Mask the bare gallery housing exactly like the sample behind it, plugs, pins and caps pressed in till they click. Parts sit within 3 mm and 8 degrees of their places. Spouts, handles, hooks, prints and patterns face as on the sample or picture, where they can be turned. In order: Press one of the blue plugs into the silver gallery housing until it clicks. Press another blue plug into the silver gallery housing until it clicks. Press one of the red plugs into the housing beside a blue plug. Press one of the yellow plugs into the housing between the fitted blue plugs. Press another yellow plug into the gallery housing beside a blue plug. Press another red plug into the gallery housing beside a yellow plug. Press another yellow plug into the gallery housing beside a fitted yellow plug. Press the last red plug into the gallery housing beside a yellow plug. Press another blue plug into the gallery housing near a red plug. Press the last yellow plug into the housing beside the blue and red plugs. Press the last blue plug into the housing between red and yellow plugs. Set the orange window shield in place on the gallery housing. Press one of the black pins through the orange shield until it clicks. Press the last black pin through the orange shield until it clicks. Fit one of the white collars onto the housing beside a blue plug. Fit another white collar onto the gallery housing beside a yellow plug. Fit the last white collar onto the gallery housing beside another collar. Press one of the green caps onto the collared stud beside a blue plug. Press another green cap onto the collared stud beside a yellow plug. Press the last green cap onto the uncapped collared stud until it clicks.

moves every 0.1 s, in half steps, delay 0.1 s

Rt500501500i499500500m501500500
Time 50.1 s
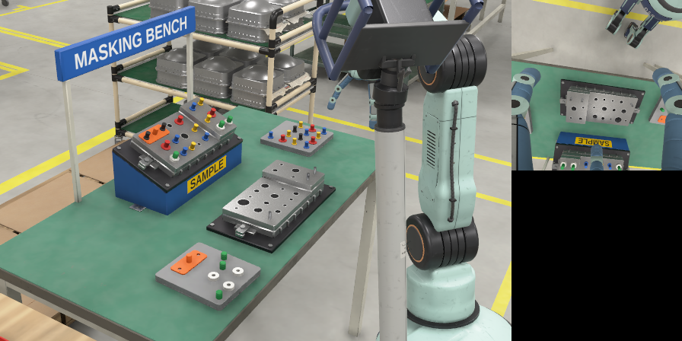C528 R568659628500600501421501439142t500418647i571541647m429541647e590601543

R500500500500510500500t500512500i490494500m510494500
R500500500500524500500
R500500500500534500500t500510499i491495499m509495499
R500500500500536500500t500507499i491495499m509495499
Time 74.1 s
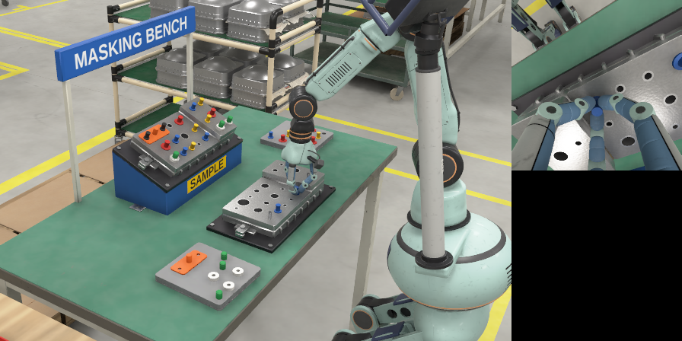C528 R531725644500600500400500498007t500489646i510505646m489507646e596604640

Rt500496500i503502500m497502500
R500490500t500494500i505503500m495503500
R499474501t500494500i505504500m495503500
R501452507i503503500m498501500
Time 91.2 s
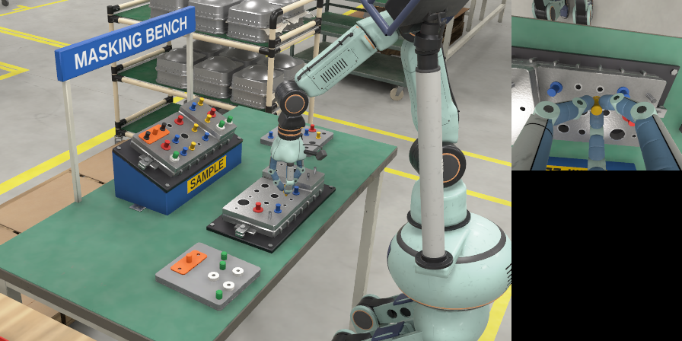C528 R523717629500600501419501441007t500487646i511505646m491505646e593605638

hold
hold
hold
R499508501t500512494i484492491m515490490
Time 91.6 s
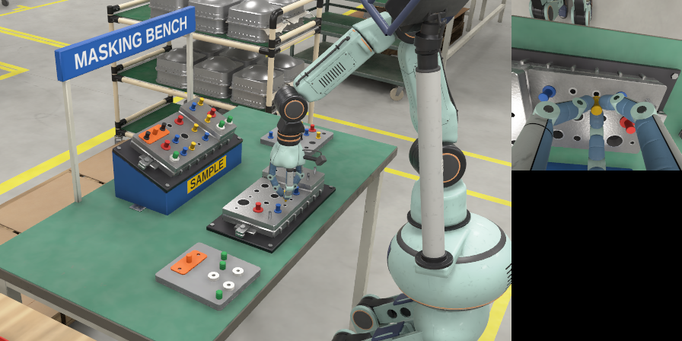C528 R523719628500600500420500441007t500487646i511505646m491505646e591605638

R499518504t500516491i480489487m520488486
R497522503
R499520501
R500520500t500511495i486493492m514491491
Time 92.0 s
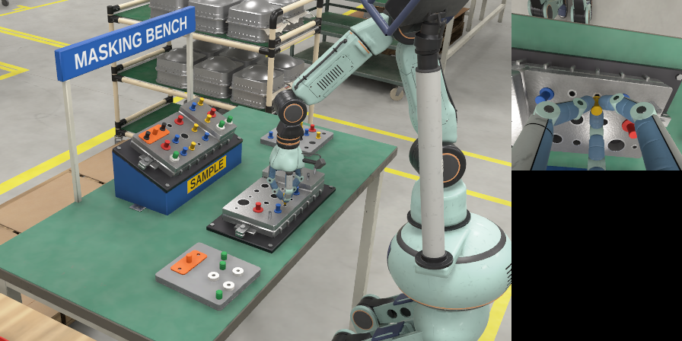C528 R522722628500600500420500441006t500488645i510505646m491505646e589606638

R501524499t500511494i485492491m515491490
R500528500t500513493i483491489m517489488
R501530501t500514492i481489487m520489486
R501524501t500515492i480489487m521488486
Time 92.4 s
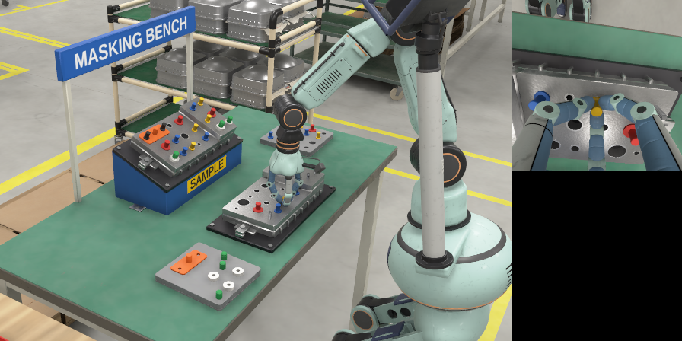C528 R522726628500600500420500441006t500488645i510505645m491505646e587607638

hold
R500514500
R500506500
R501500501
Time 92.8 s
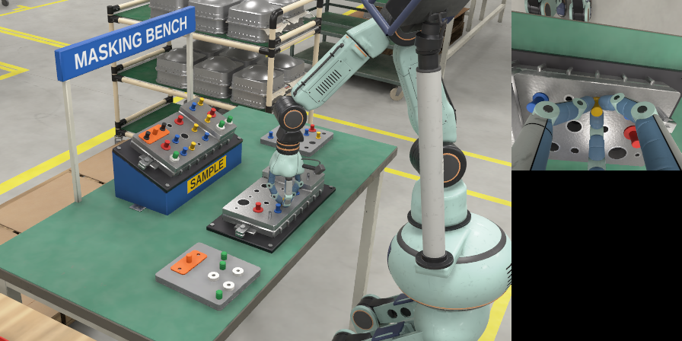C528 R522726628500600500419500441006t500488645i511505645m492505645e587607638

R501496501
R500494500
R500496500
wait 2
R500498500t500508496i489494494m511493493
R500500500t500499500i499500500m501500500
Rt500498500i502501500m498501500
R500498500t500496500i503502500m497502500
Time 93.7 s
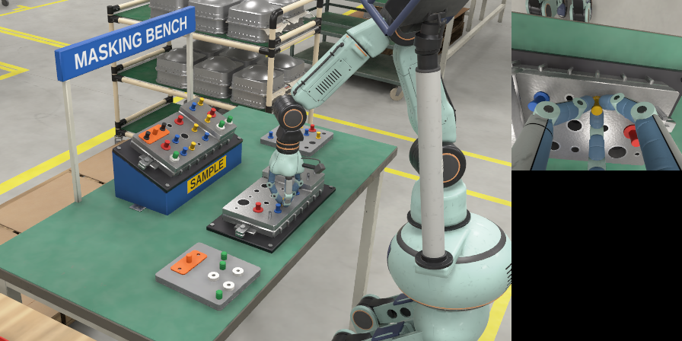C528 R522725628500600500419500441009t500487646i512506646m491506647e588606638

R500488500t500496499i503502499m497502499
R501472501
R503456508t500499500i502502500m496502500
R506446520500502500500t500497501i503502501m494503501
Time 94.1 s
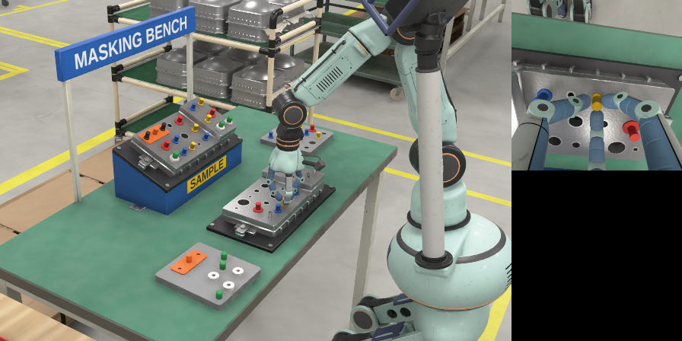C528 R522721628500600500419500441016t500483645i515508646m488507646e591605638

R513448547500506500500i503502501
R519458572500510500500t500497501
R523472588500512500500
R527484597501512499500
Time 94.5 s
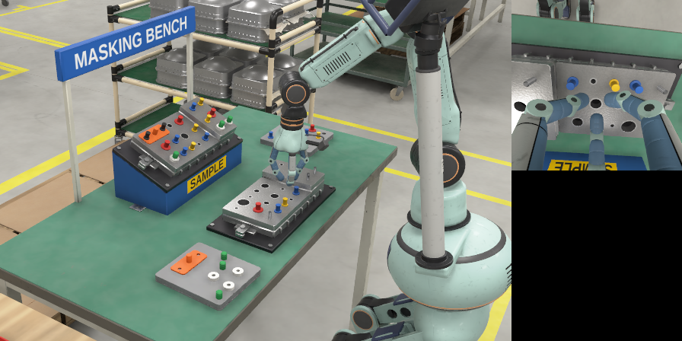C528 R526710640500600500416499445024t500480646i517510646m482510647e601603640

R529492602501514499500
R527496600501514499500
R529500602501516499500
R529502605503516500500
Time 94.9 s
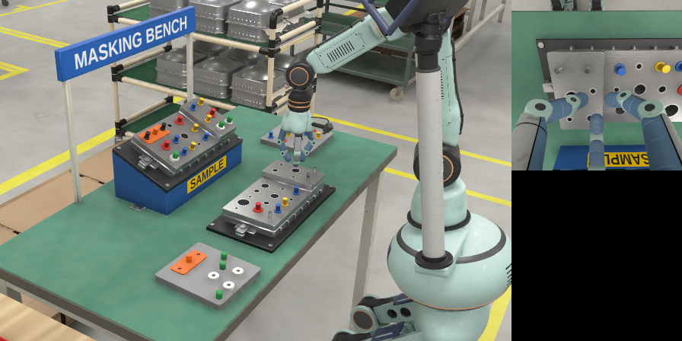C528 R531709660500600499412500453025t500479646i518510647m482510647e603602640

R529502602503516500500
R527500600501518499500
R527500603501518499500
R527502606503518500500
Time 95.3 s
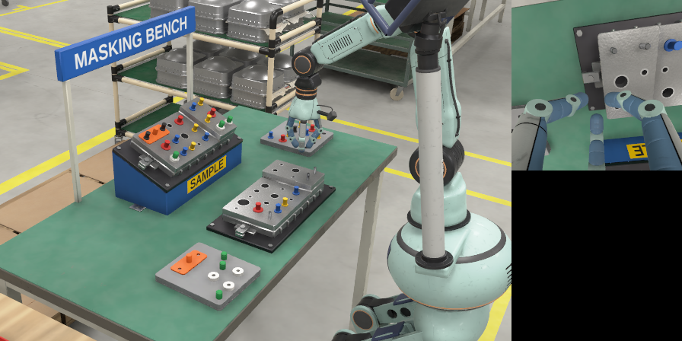C528 R538708682500600499406500465025t500479646i518510647m482510647e601603642

R526502602503518500500
R527502603501518499500
R529502602501518499500
R529502605503518500500
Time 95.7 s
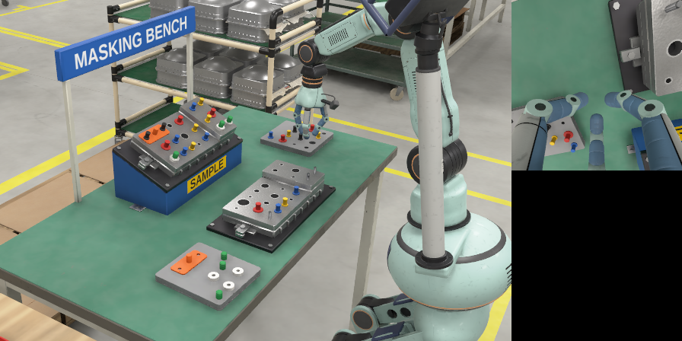C528 R544708705500600499403500478025t500479646i518510647m482510647e596605649

R527500603503516500500
R526502602500516500500
R527506600500516500500
R527514600503514500500
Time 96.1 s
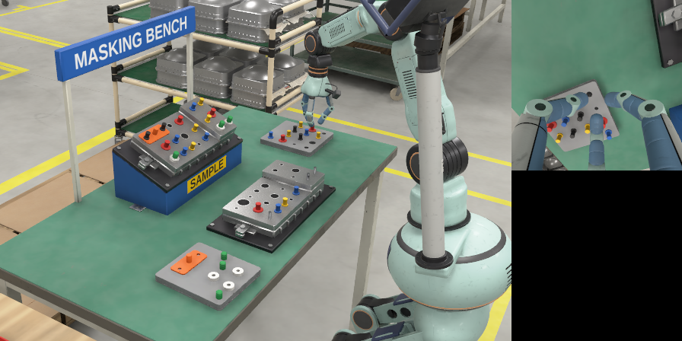C528 R550708728500600499400499491025t500479646i518510647m482510647e592610661

R527526597503514500500
R524540589501512499500
R517554568501510499500
R511562545503510500500
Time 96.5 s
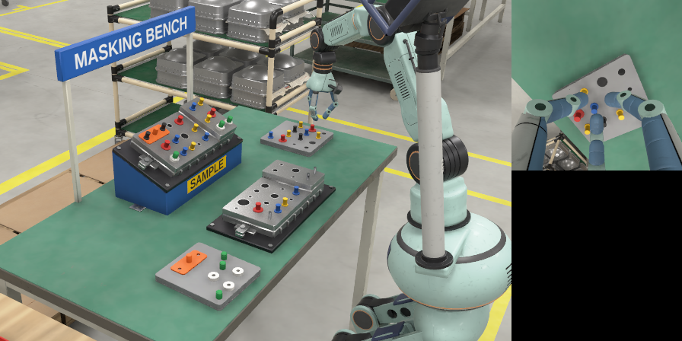C528 R557714749500600499400500501025t500479646i518510647m482510647e589618676

R507552524
R501536507501502501500
R500518500500502500500
hold
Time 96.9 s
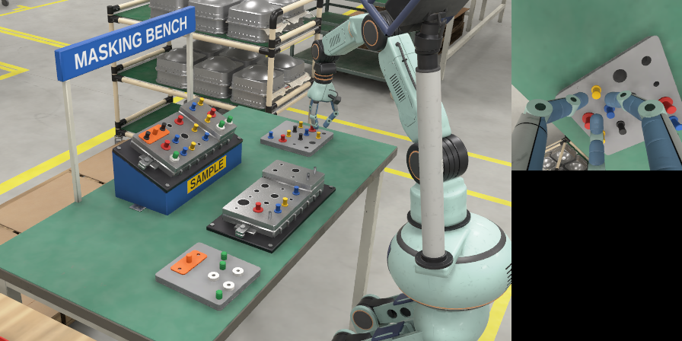C528 R558725756500600500400500506025t500479646i518510647m482510647e587624683

hold
R500514500
R503528500t500504500i496498500m505497500
R503536500
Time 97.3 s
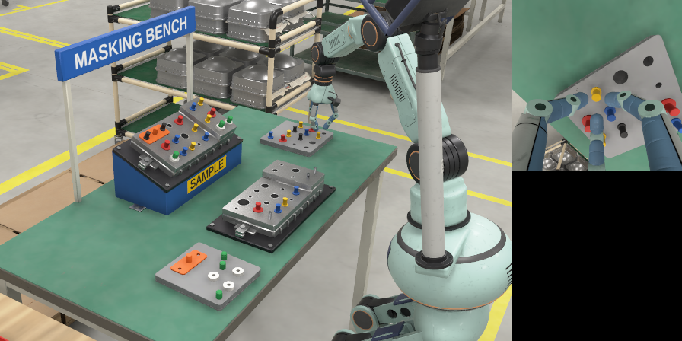C528 R559728756500600500400500506025t500479646i518510647m482510647e587625684

R501532501t500505500i496498500m505497500
R500520500t500504500i495498500m505497499
Rt500504500i496498500m505497499
Rt500504500i495497500m505497500
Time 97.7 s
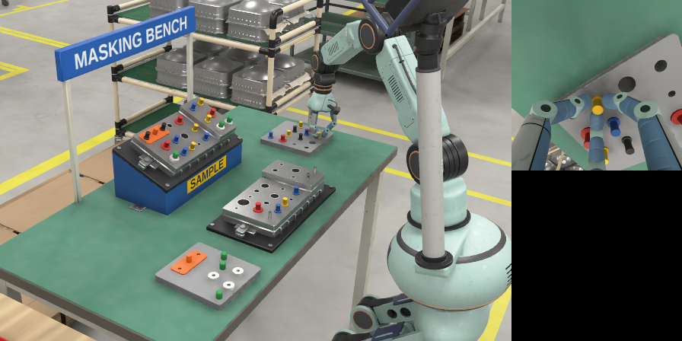C528 R559733756500600500400500506014t500485646i513508647m488507647e586627686

Rt500505500i498498500m500501500
Rt500502499i496498498m503498498
R500498500t500505497i492495495m508495495
R500488500i491495495
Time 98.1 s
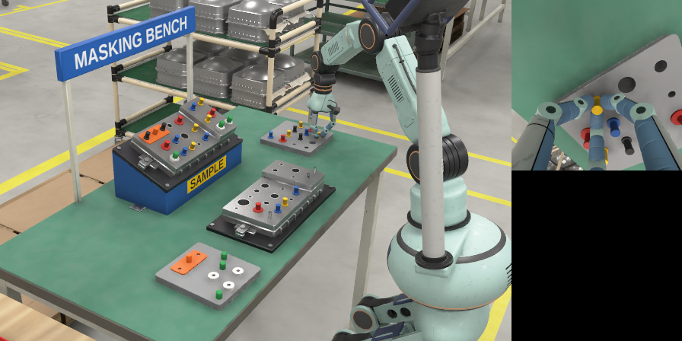C528 R559733756500600500400500506009t500487647i511507647m489506647e586627686

R500470500t500505497i492496495
R499448493m507496496
R494430483i493496496
R486426463
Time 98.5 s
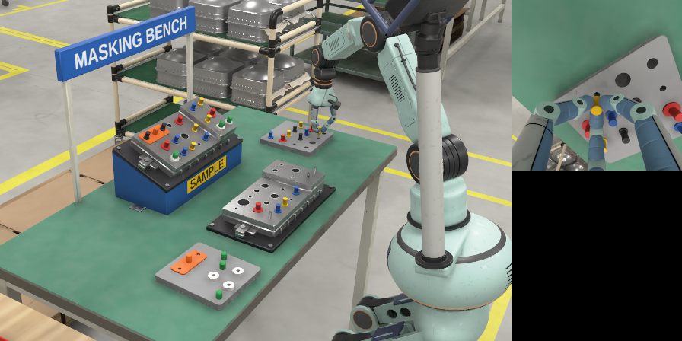C528 R559726755500600500400500506008t500487646i510506646m490505646e587624683

R480430441500498500500
R474444421
R469462407t500506497i492496495m508496495
R467480403t500507497i490495495m509495495
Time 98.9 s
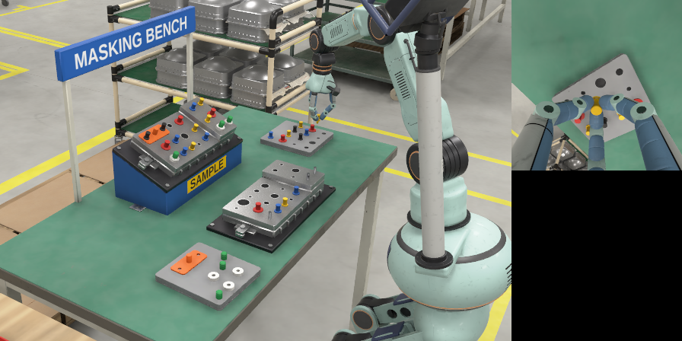C528 R555712743500600501400500505008t500487646i511506646m490505646e590615671

R466492401t500508496i489495494m510495494
R464498400499498499500
R464498400
R466500398
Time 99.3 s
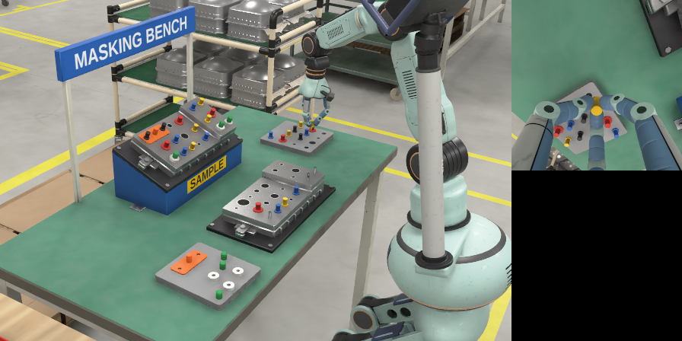C528 R547709721500600501400500505008t500488646i510506646m491505646e592609657

R467500400499498501500
R466500401
R467500400
R467500400
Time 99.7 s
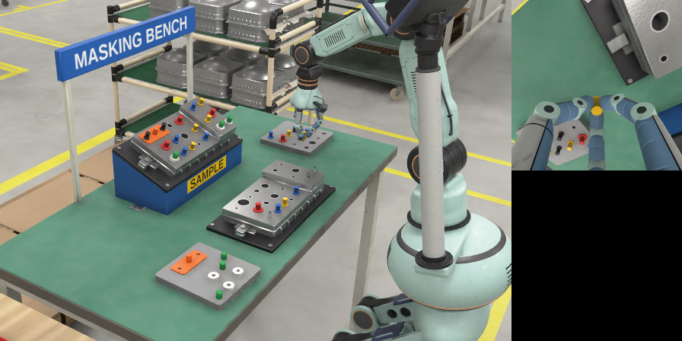C528 R539709699500600501400500504007t500488646i510506646m491505646e596605647

R466500401
R464502400497498500500
R464504400
R464510400
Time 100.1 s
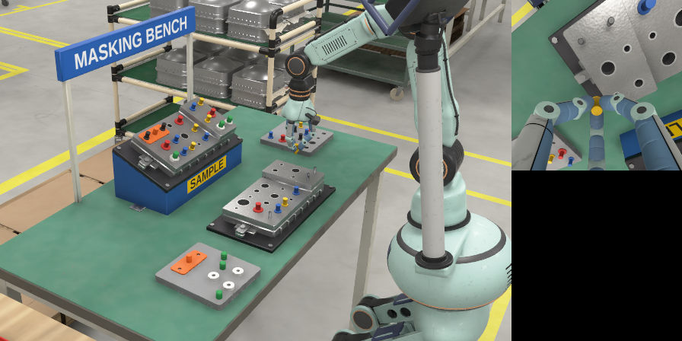C528 R531709676500600501400500503007t500488646i510506646m491505646e599603643

R467516405
R470528417500498500500
R474538432
R486538458
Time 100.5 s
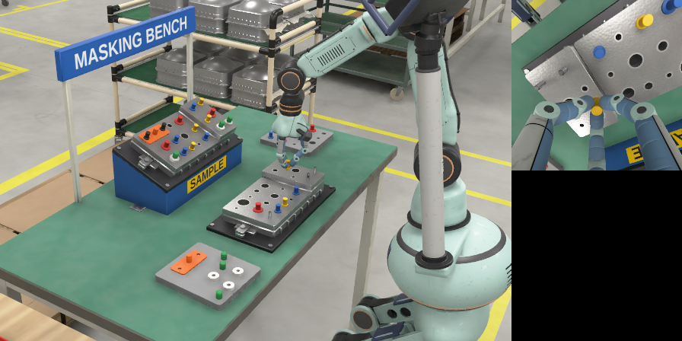C528 R524713656500600501400500502007t500488646i510506646m491505646e596604641

R493530482
R497516494
hold
hold
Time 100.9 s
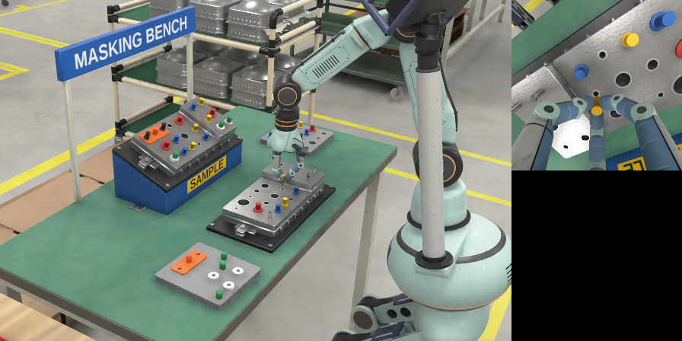C528 R522719650500600501400500502007t500488646i510506646m491505646e592605641

R503504503t500509496i487494493m511492493
R501510504t500514492i480490487m518489487
R500510503t500515492m519488487
R500510500i480489487
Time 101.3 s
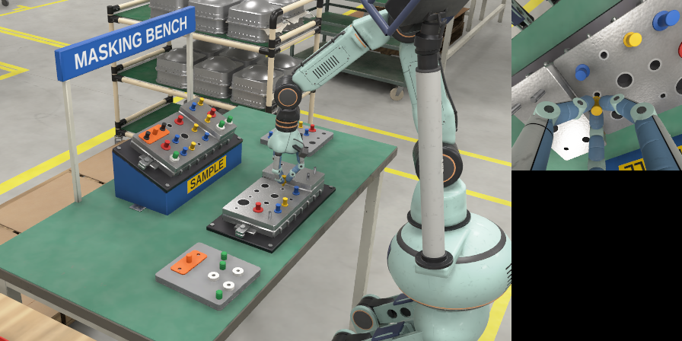C528 R522720650500600501400500502007t500488646i510506646m491505646e591606642

R500516500t500515492
R500520500
R500520500
R503524500
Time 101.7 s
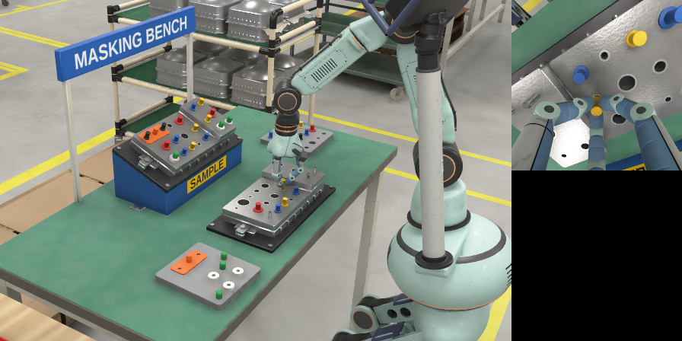C528 R522723650500600501400500502006t500488646i510506646m491505645e589606642

R503528500
R500530500
R500524500
hold
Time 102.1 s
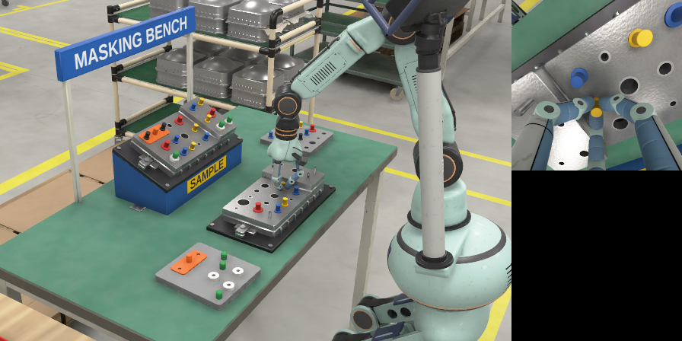C528 R522726650499600501400499502006t500488645i509506645m491504645e588607642

R503516500
R503508500
R501502501
R501496501
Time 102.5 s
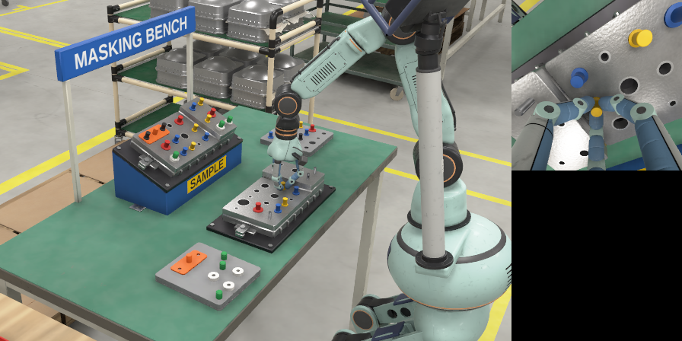C528 R522726650500600501400500502006t500489645i509506645m491505645e588607642

R500496500i480488486m520489487
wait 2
Rt500508496i489494494m511494494
R501500501t500501500i499500500m500499500
Rt500498500i502501500m498501500
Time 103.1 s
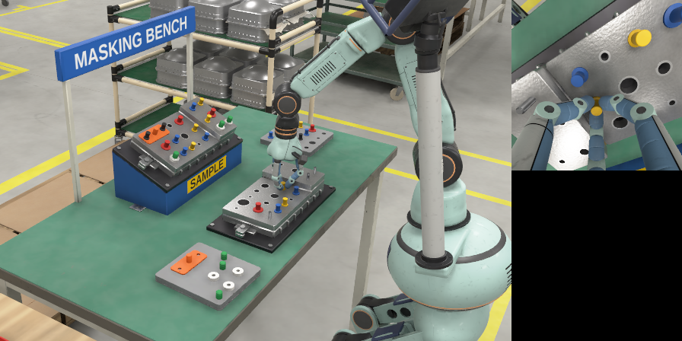C528 R522725650500600501400500502007t500488646i510506646m490505646e588607642

R501498499t500496500i503502500m496502500
R500488500t500496499i503502499
R501476501
R501466507t500498500i503501500m497502500
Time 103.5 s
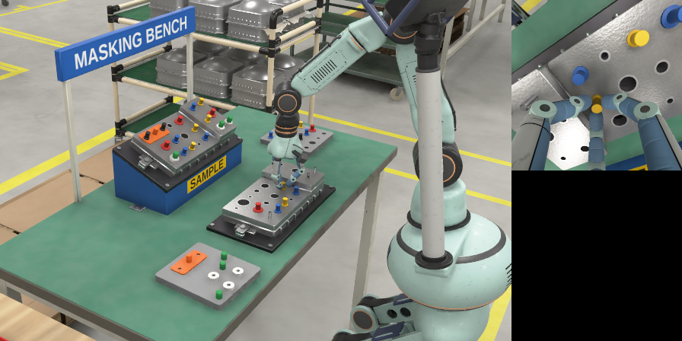C528 R522723650500600501400500502015t500484646i513508646m487507646e589606642

R501462518t500495501i505502501m495503500
R502466544m495503500
R503474571
R503484590i502501500
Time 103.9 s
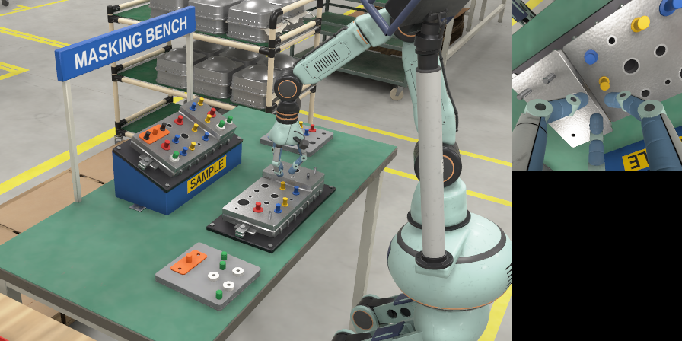C528 R523715660500600500400500502026t500479646i518510647m482510646e594605643

R505490600500500500500
R505496603
R505500600
R505500603
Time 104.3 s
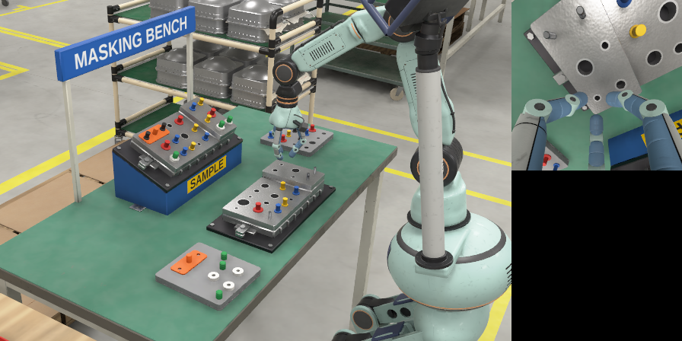C528 R524714679500600500400500502027t500478646i519511647m481510646e591606646

R506500602
R506500605
R505500606
R506500602500502500500
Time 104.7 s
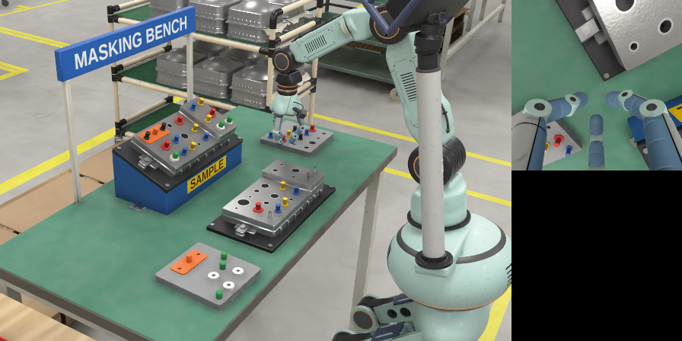C528 R525713702500600500400500502027t500478646i519511647m481510646e586610654

R505500600
R505502603
R505506603
R505514600
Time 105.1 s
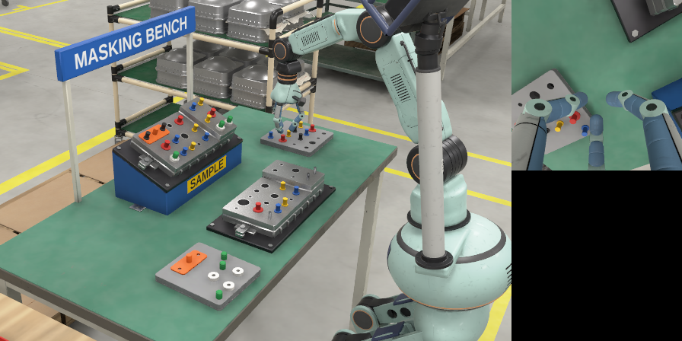C528 R527714725500600499400500503027t500478646i519511647m481510646e581616665

R505524598
R506538582
R504546561
R502540533
